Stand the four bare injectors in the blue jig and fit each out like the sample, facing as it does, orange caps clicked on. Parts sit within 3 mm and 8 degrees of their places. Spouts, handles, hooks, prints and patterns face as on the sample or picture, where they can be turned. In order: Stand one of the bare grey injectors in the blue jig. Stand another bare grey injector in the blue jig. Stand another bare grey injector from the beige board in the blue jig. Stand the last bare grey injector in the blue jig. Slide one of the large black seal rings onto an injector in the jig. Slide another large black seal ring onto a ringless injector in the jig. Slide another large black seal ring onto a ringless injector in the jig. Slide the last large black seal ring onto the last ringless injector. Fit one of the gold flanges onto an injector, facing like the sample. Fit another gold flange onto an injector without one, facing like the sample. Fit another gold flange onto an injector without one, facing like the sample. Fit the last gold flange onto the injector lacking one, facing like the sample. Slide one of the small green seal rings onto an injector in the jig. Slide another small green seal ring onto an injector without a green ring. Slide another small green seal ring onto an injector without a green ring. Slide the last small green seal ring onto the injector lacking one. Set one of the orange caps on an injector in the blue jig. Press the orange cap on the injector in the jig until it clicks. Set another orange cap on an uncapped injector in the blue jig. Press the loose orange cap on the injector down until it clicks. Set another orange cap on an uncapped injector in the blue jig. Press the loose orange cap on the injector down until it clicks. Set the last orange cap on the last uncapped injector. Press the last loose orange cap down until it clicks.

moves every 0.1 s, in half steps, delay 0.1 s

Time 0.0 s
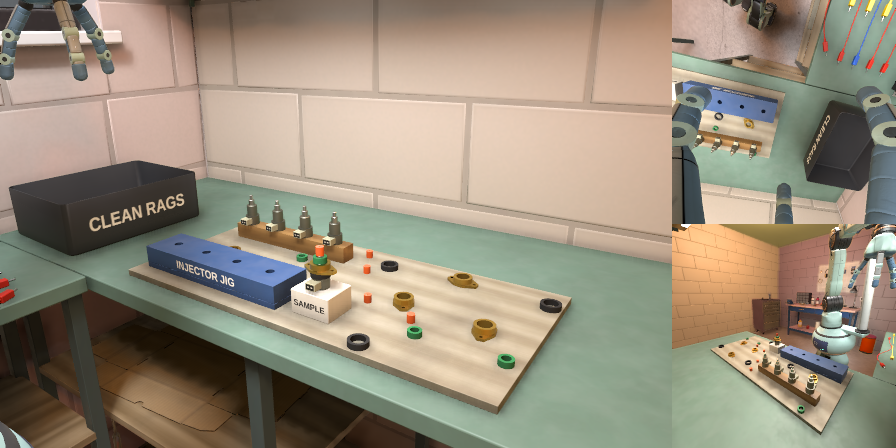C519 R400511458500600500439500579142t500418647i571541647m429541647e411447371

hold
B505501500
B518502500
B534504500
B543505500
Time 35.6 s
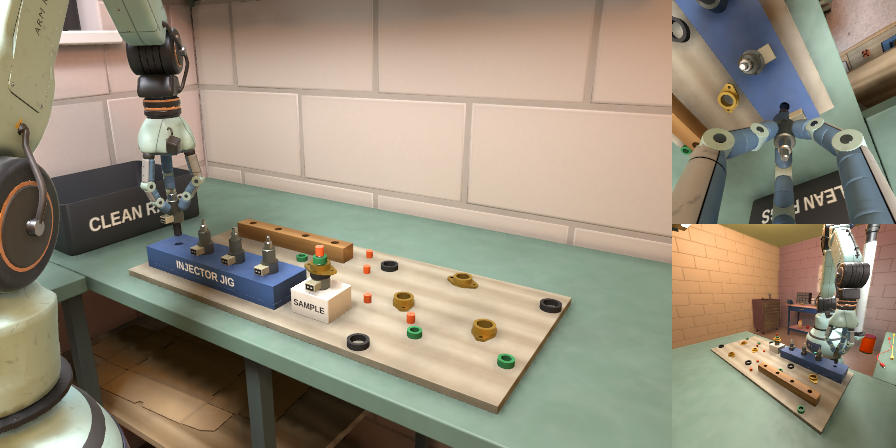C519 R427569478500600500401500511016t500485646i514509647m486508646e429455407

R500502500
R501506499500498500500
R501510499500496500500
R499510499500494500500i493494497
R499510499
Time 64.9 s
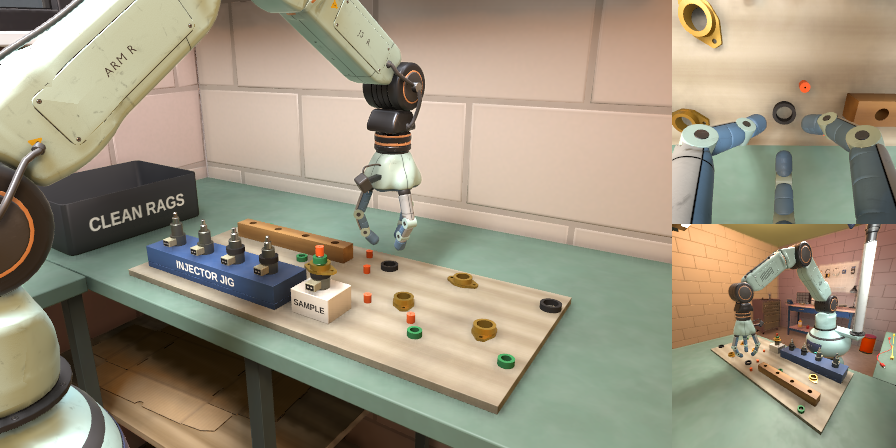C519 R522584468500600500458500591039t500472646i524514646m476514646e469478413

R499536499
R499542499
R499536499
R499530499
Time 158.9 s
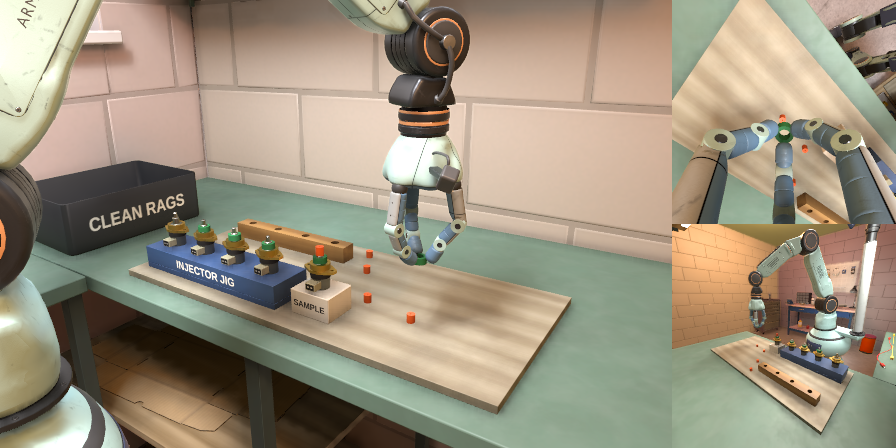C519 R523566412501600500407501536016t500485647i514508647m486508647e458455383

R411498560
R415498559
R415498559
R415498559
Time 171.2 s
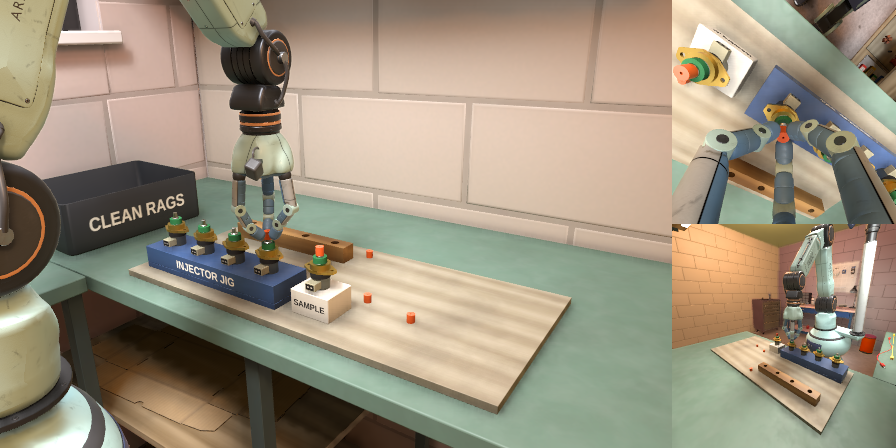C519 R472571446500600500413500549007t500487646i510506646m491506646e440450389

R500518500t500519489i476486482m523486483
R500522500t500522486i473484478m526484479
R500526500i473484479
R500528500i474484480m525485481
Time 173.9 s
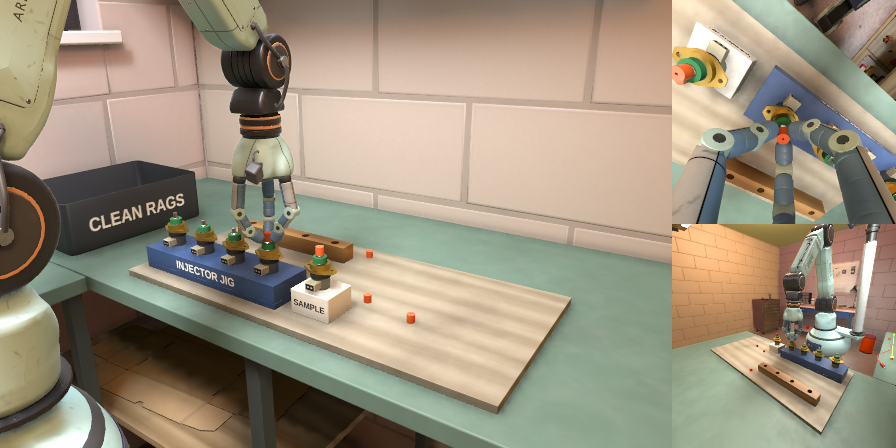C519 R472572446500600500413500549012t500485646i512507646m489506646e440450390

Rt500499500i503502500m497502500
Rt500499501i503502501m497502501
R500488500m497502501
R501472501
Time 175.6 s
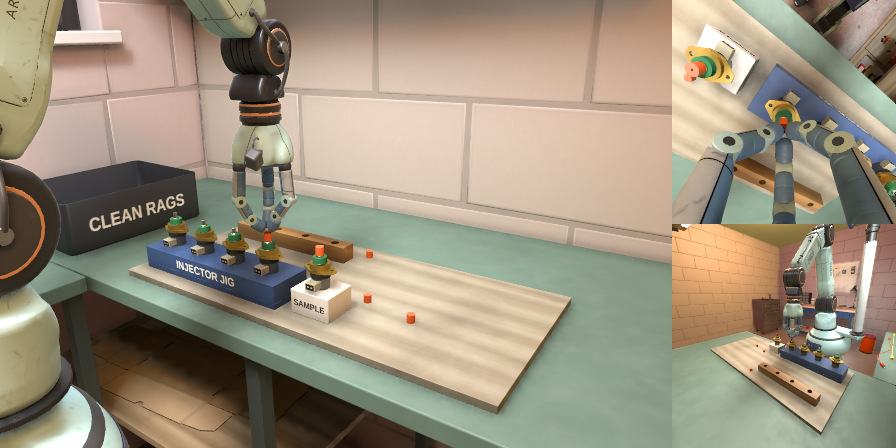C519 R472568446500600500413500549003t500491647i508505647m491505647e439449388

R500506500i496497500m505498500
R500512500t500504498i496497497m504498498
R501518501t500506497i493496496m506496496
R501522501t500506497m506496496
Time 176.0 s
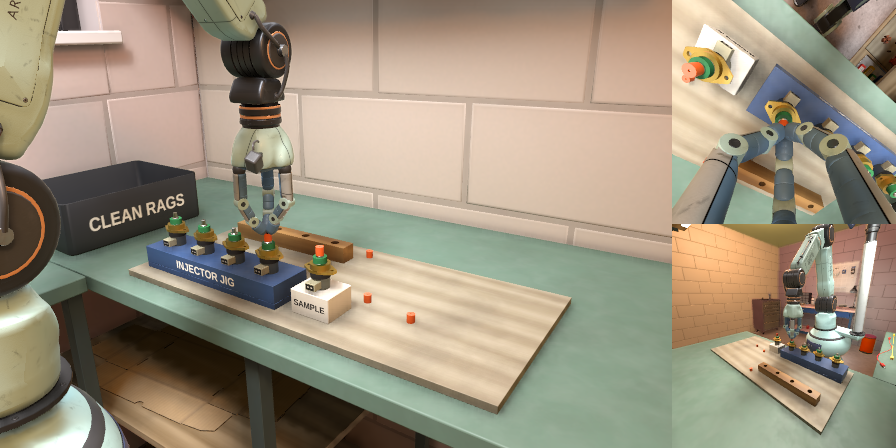C519 R472569446500600500413500549000t500493647i507504647m493504647e439450388

R501526501i493495497
R500532503
R500532503
hold
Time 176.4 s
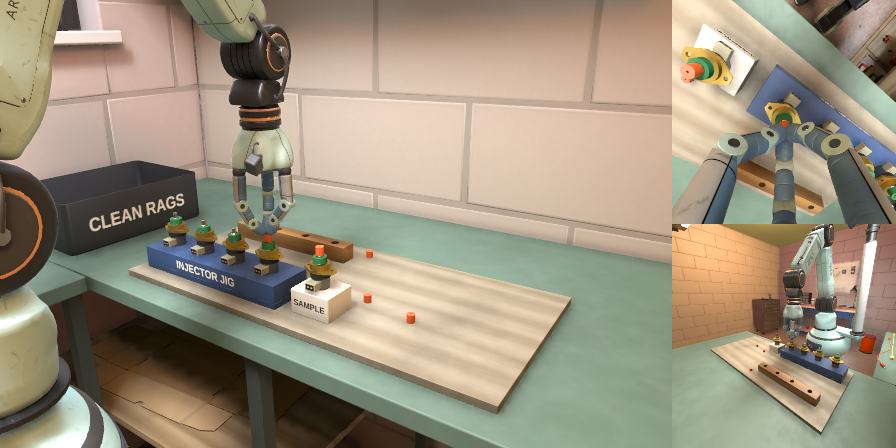C519 R472569446500600501413500549000t500494647i506505647m493504647e439450389

R500520503
R500504503
R500498503
R501498501
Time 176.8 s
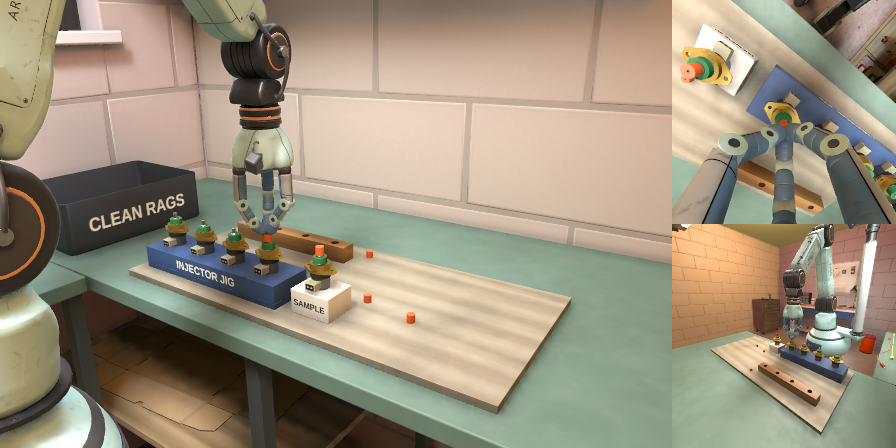C519 R472569446500600500413500549000t500494647i506504647m493504647e439450388

hold
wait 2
Rt500504498i495497497m504497498
Rt500497499i502500498m498501499
Rt500490500i508504499m492504500
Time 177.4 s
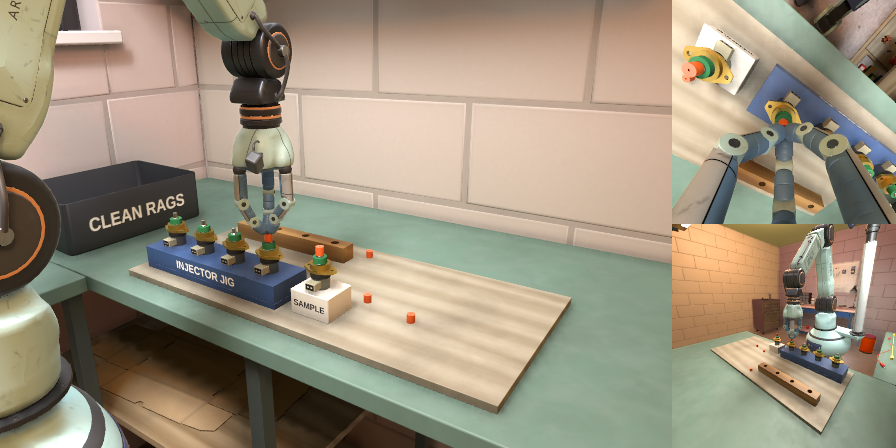C519 R472569446500600500413500549000t500493647i506504648m493504647e439450388

Rt500488499i510505499m491505499
Rt500491500
Rm496503500
hold
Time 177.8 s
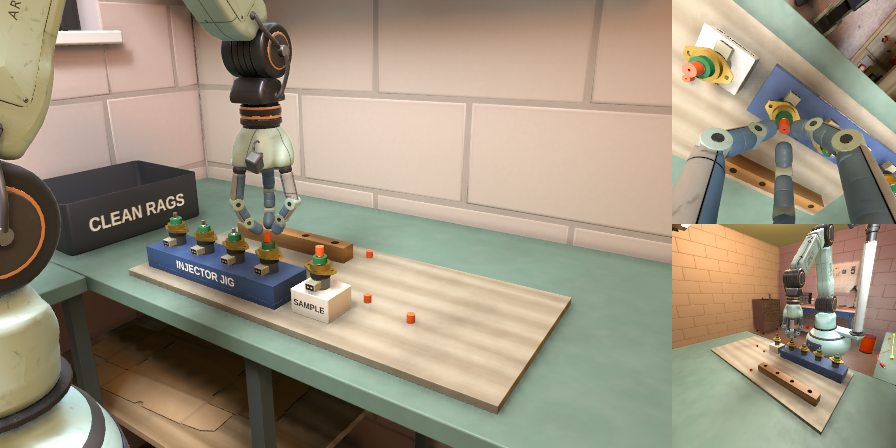C519 R472569446500600500413500549018t500482646i515508646m485508646e439450388

hold
R507496499500498500500
R520490495500492500500
R537488490500482500500
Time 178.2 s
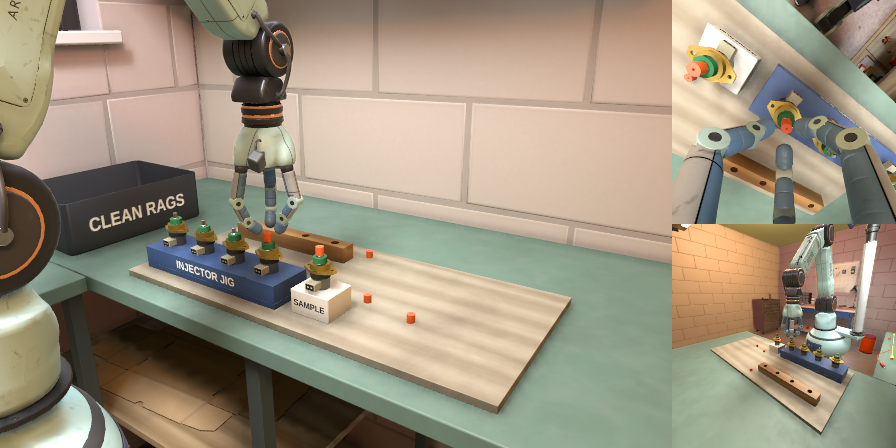C519 R474568446500600500412500548022t500481647i517510646m484510646e439450388

R553492487500474500500
R561498487500470500500
R566502486499470499500
R564506484499470499500
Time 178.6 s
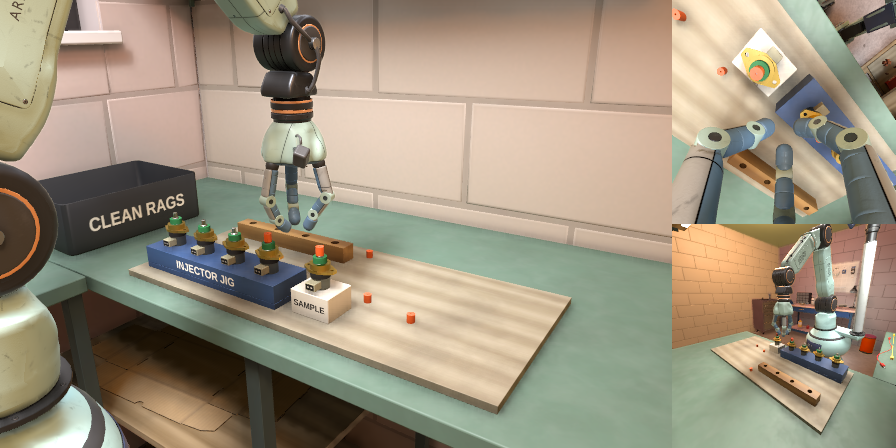C519 R484567443499600500405499532022t500481647i517510646m484510646e442451388

R564508484500468500500
R563514486500470500500
R563522486500470500500
R560536485501472499500
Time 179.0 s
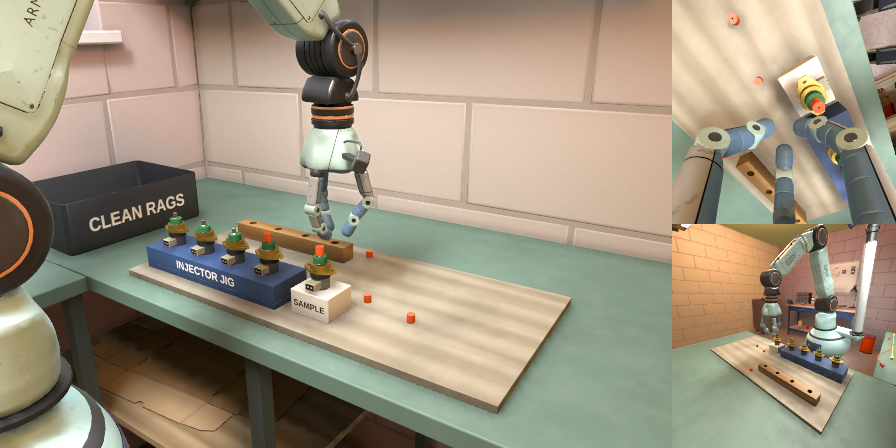C519 R498569440499600500400499510022t500481647i517510646m484510646e449454391

R551550488500476497500
R536556492499482499500
R520556495500490500500
R507538499501496499500
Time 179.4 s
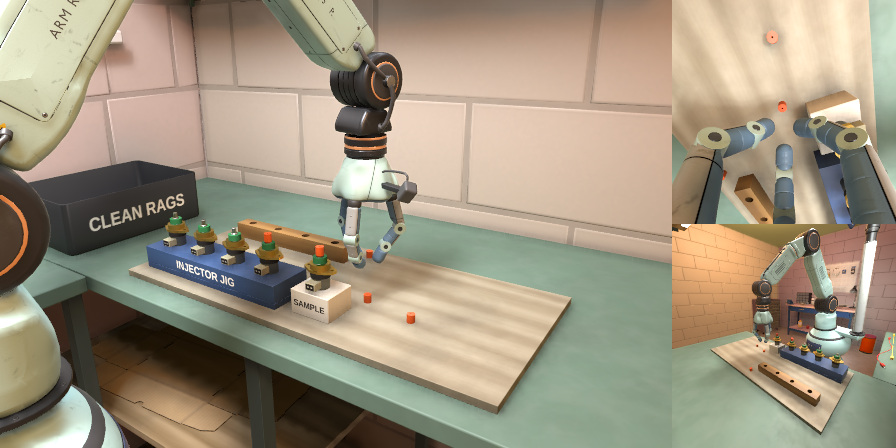C519 R509579437499600499400499491022t500481647i517510646m484510646e458460395

R500514500
hold
hold
R500504500
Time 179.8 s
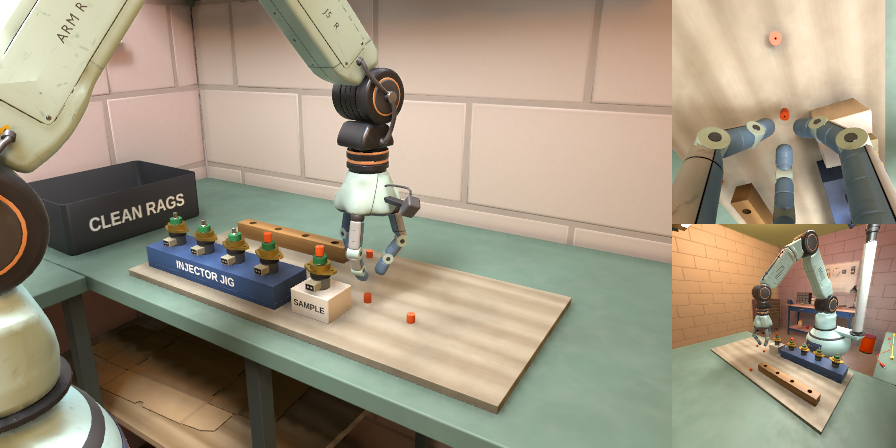C519 R510584437500600500401500489022t500481647i517510646m484510646e461461397

R500520500
R499534499
R500540500
R500536500
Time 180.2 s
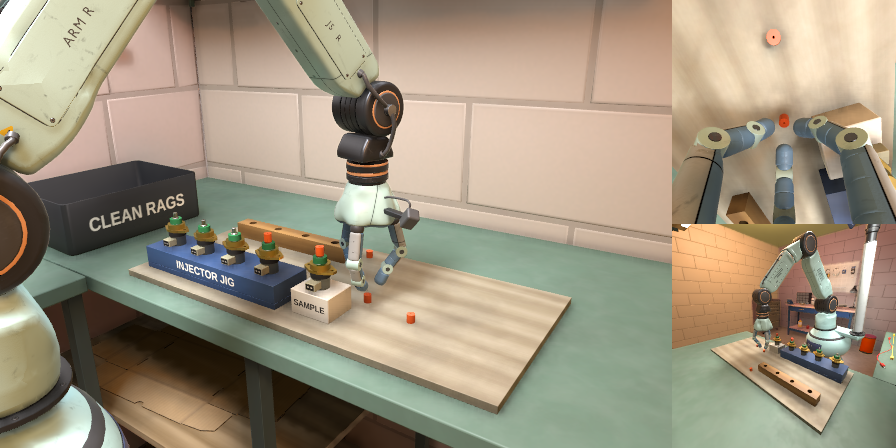C519 R510588437500600500401500489022t500481647i517510646m484510646e462463398

R500528500
R500518500
hold
hold
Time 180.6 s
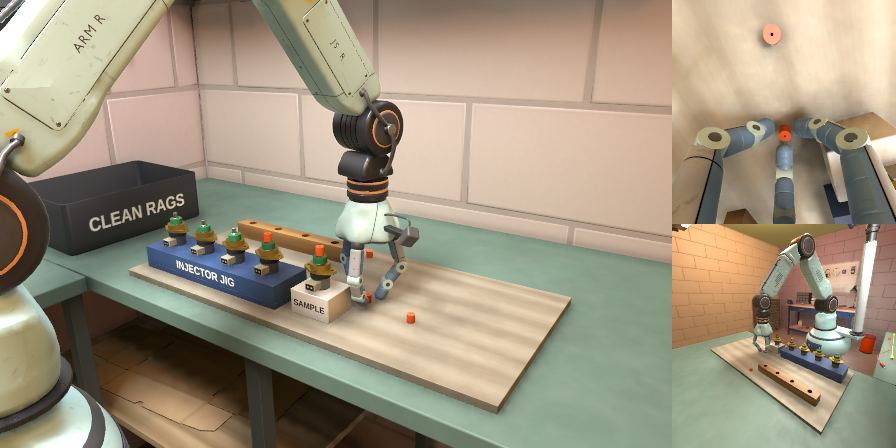C519 R510594437500600500401500489022t500481647i517510646m484510646e465466400

hold
Rt500505500i496498500m504498500
hold
Rt500505500i496498500m504497500
Rt500505500i496498500m504497500
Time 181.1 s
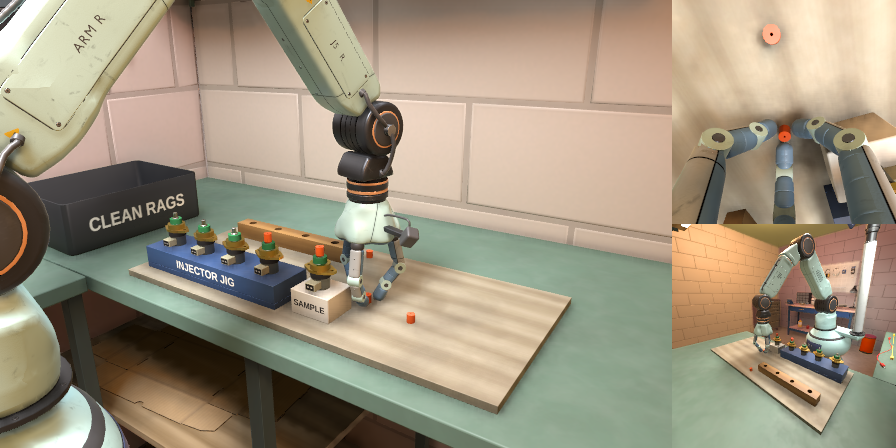C519 R510594437500600500401500489016t500485647i514508647m486509646e465466400

Rt500505500i496498500m504497500
Rt500505500i496497500m504498500
Rt500502499i498499499m501499499
Rt500505497i494496496m505497496
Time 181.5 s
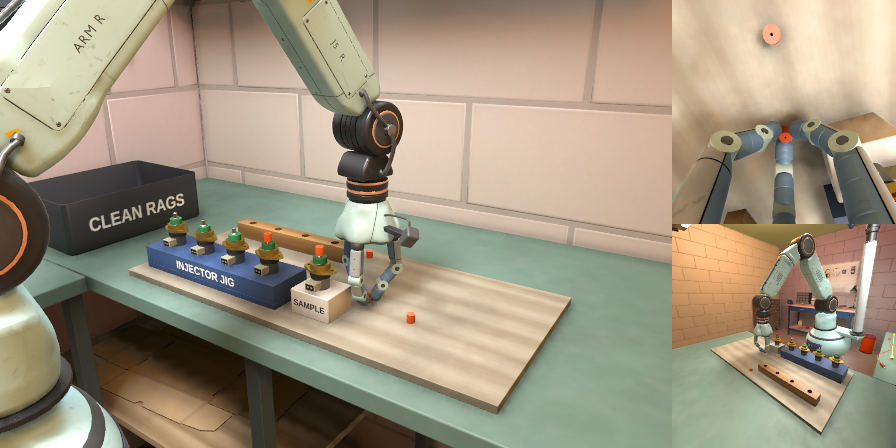C519 R510594437500600500401500489009t500489648i512507647m489506647e465466400

Rt500507496i491494494m509495495
hold
R500486500m508495496
R497462500i492495496
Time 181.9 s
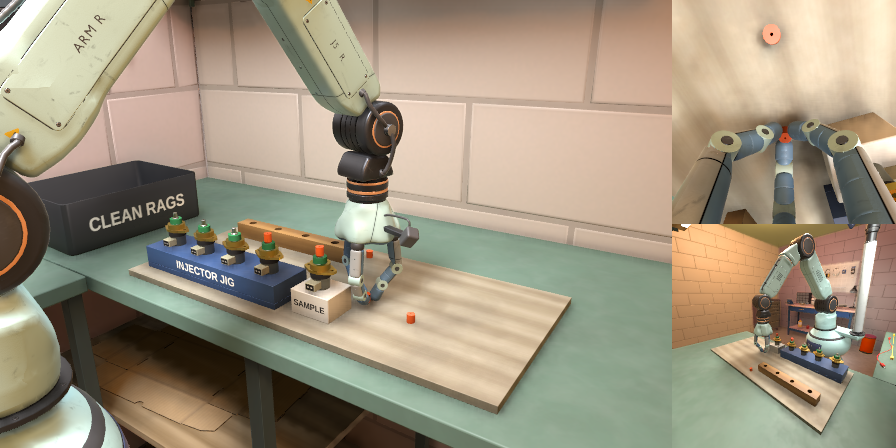C519 R510594437500600500401500489007t500489647i511506646m490506646e465466400

R487436504
R474414510500502500500
R457414515499506501500
R438424522499508501500
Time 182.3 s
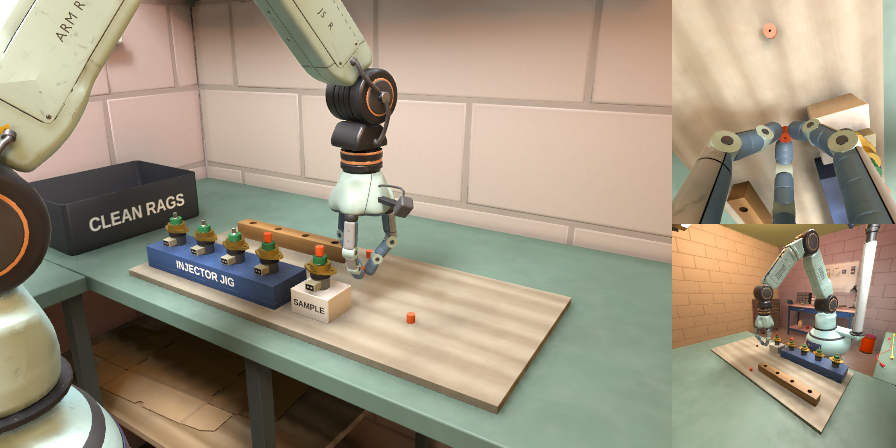C519 R508584438500600500401500490007t500489647i511506647m490506646e458460396

R422444528500508500500
R409462534500510500500
R404480537499512501500
R404492537499512501500
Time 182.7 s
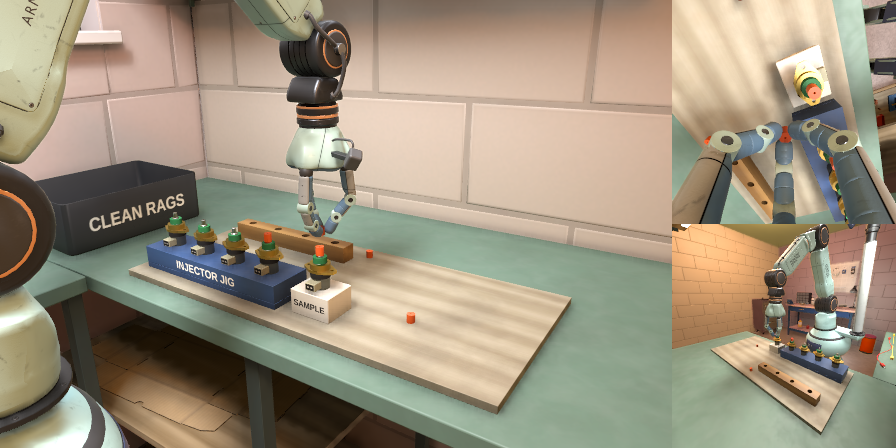C519 R491568444501600500400501497007t500489647i511506647m490506646e445452391

R402498538501512501500
R399500538501512501500
R410500532500510503500
R425500528500508503500
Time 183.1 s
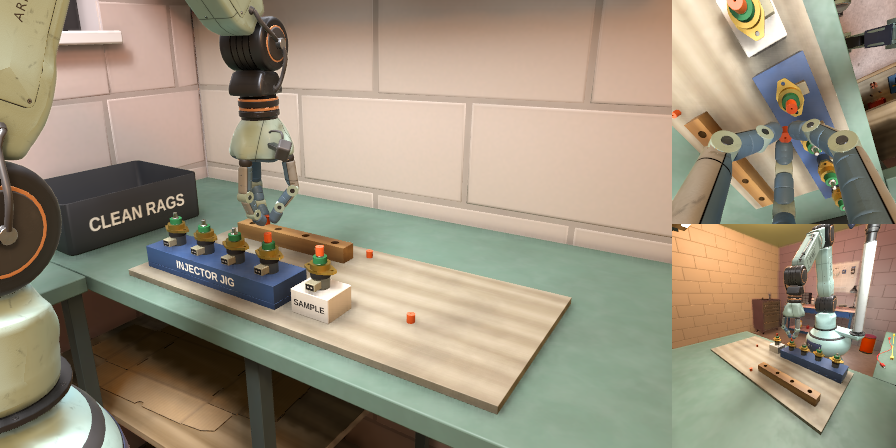C519 R469567452501600500400501506007t500489647i511506647m490506646e438450390

R450500519
R480502508501502501500
hold
hold
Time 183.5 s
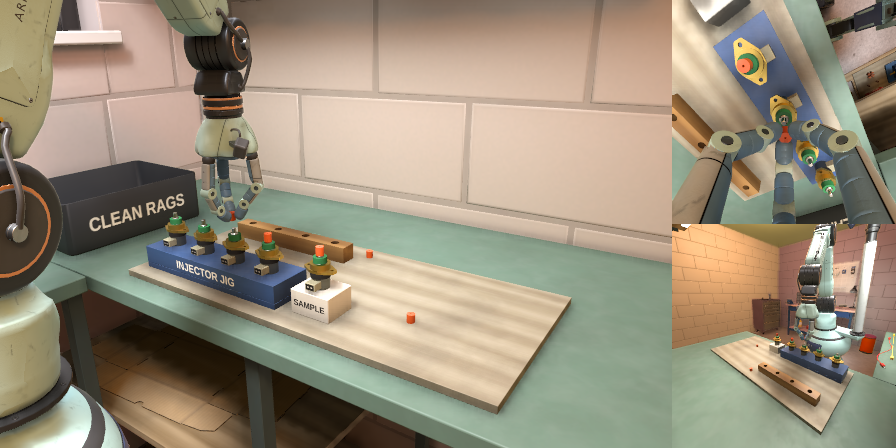C519 R457567456500600500401500510007t500489647i511506647m490506646e436450391

R500500500
R500504500i491496496
R503514500
R504522499
